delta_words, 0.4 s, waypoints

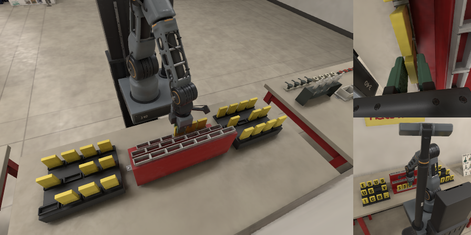R 51 576 442, 0 100 0, 39 0 -92, 19. Base. Camera 658, 5 76 65, 100 -6 0

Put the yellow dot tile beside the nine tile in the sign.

R right 12 up 44 away 7 open 13
